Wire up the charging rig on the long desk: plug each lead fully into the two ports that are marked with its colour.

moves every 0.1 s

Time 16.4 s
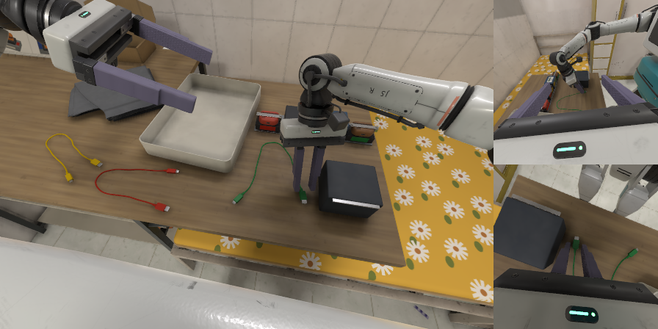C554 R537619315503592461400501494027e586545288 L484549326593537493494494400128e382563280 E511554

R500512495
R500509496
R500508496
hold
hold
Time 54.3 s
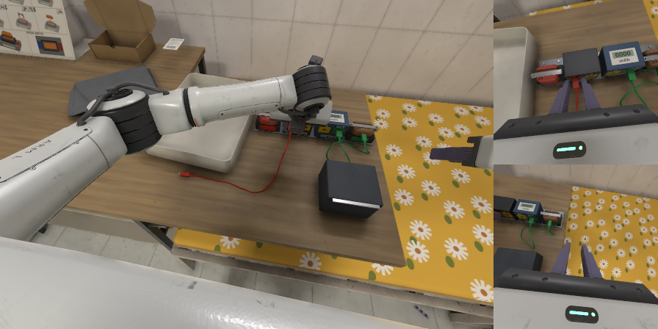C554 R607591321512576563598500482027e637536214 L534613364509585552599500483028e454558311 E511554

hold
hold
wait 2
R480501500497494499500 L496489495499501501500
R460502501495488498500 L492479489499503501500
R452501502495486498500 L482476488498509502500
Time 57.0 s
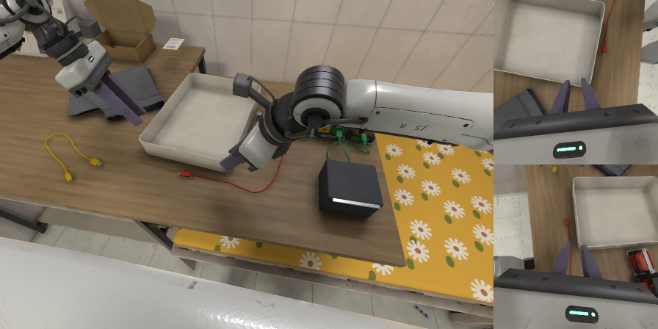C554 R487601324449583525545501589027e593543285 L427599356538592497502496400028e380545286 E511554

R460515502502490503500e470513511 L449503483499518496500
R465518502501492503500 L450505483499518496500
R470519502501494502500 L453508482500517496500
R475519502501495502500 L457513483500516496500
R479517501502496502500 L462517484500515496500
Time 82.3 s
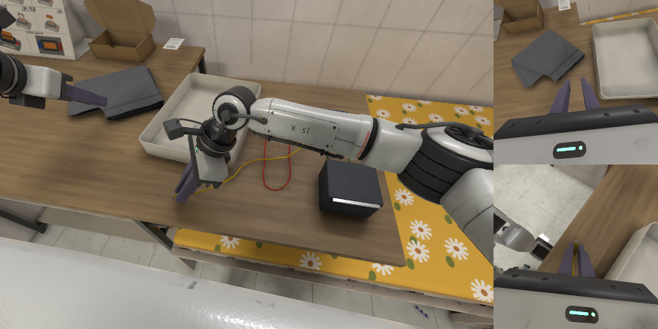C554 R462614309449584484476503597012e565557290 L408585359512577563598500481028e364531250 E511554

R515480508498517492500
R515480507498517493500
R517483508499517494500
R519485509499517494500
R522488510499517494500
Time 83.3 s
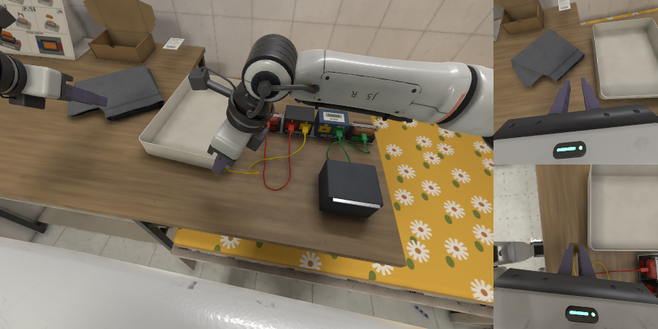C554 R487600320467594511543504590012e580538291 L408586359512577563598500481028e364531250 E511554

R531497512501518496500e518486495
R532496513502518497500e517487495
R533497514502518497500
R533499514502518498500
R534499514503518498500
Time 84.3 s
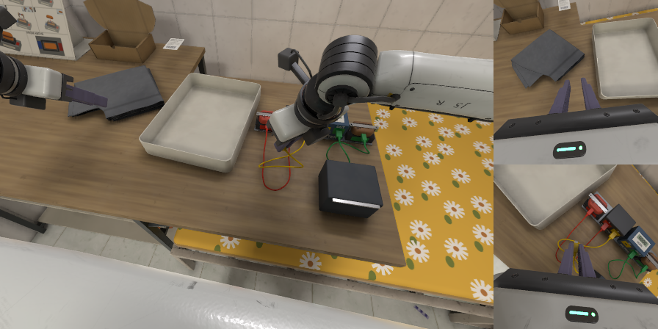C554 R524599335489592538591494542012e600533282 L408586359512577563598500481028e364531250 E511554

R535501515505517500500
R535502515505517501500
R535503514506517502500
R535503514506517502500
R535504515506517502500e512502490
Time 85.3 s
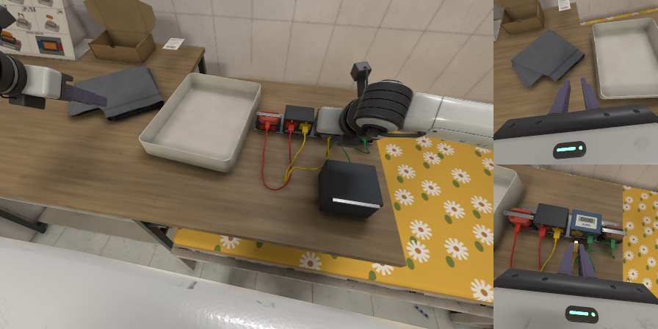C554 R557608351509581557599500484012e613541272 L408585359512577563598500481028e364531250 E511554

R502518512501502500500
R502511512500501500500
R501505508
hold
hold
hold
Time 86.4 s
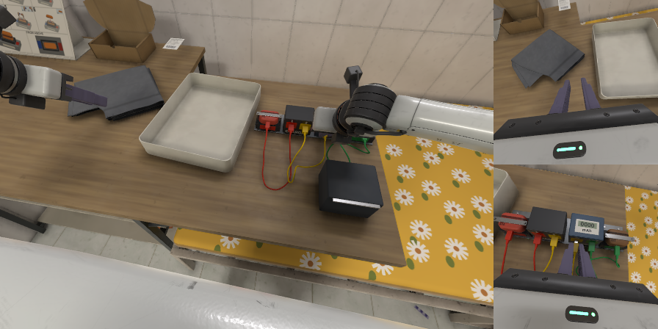C554 R557613358510581557599500483012e610544275 L408586359512577563598500481028e364531250 E511554

R501500504
R501500505
R502500506
R502500508501500500500
R502500510
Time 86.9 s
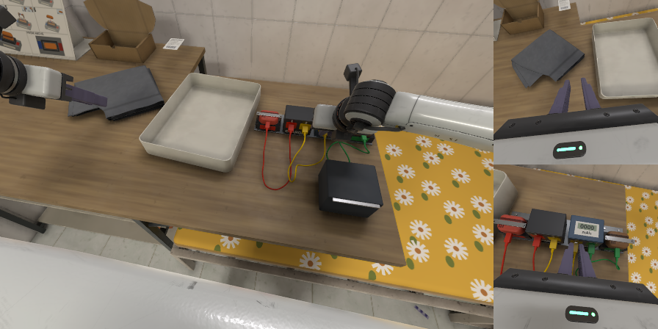C554 R558613360510582557599500483012e609544275 L408585359512577563598500481028e364531251 E511554

R502500511
hold
R502499509
hold
hold
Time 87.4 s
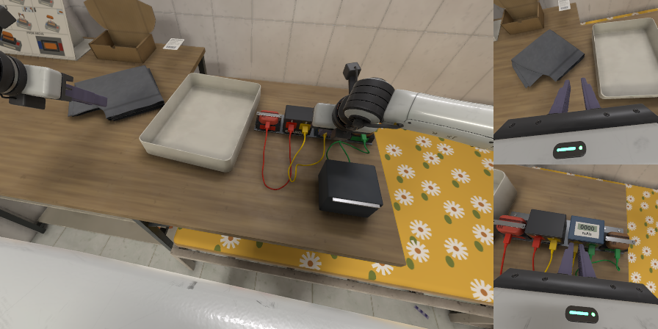C554 R558613360510582556599500483012e608544276 L408585359512577563598500481028e364531251 E511554

R501499505
R501499502e502496499
R500499500e502496499
R500498499e501500499
hold
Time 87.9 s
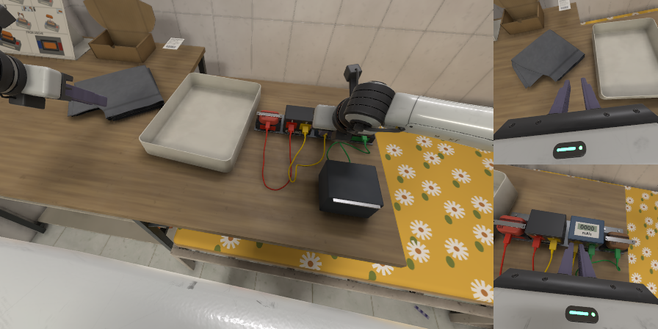C554 R558613360510581557599500483012e609543275 L408586359512577563598500481028e364531250 E511554

R500498499
hold
hold
R500500500
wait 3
R500500499500500500516
hold
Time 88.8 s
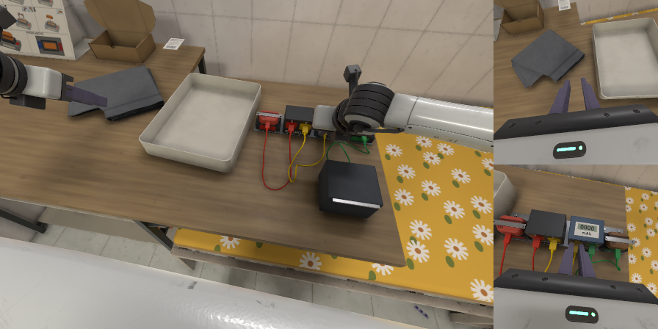C554 R558613360510581558599500483011e609544275 L408586359512577563598500481028e364531250 E511554

hold
hold
R500500500
hold
R500496498
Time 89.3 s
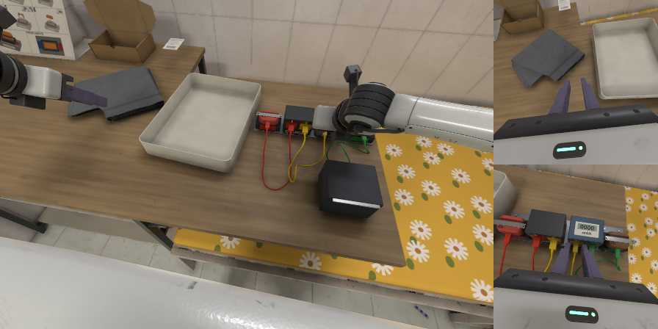C554 R558613360510581558599500483027e609544275 L408586359512577563598500481028e364531250 E511554

R499488492
R498480487
R498475486
R498471487
R498467488
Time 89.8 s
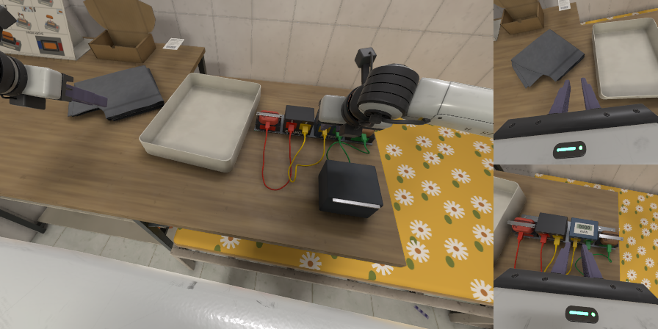C554 R557600353510581558599500483027e612539273 L408586359512577563598500481028e364531250 E511554

R498465490
R498464492e503479497
R499470493
R499484496
hold
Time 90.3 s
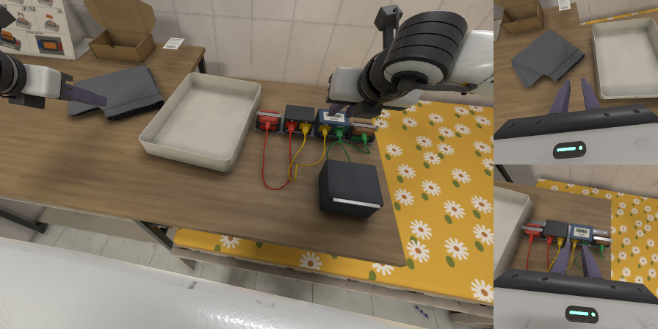C554 R556585349510581558599500483027e614530271 L408585359512577563598500481028e364531250 E511554

hold
hold
R500500500
hold
hold
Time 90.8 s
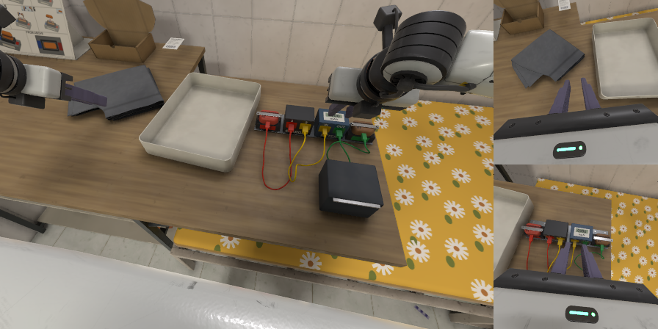C554 R556586349510581558599500483027e613530272 L408585359512577563598500481028e364531250 E511554

hold
hold
hold
hold
hold
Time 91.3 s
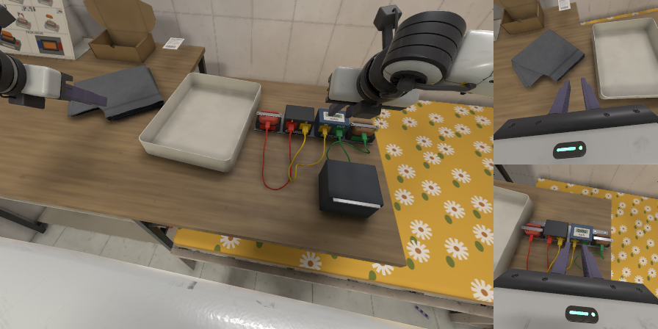C554 R556586349510581558599500483027e613530272 L408585359512577563598500481028e364531250 E511554

done
